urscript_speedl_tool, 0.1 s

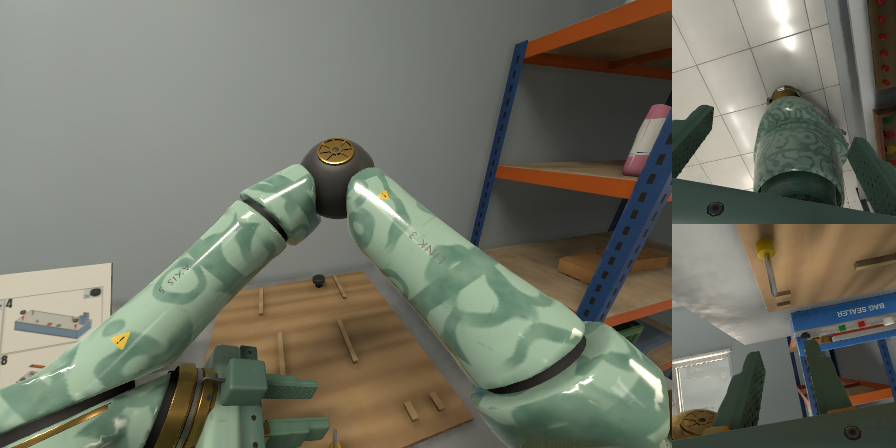R -29 294 173, 78 53 32, -38 0 93, 34. L -369 361 -222, 6 100 -5, 25 3 97, 110. Base. Head -46 20. Camera 424, 0 35 94, 100 0 0

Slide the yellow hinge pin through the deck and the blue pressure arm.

speedl(in_tool([0.110, -0.009, 0.057, 0.00, 0.00, 0.00]), a=5) # right
rq_move(177) # right
speedl(in_tool([0.000, 0.000, 0.000, 0.00, 0.00, 0.00]), a=5) # left
rq_move(0) # left
set_base([0.000, 0.000, 0.00])
set_head([0.00, 0.00])
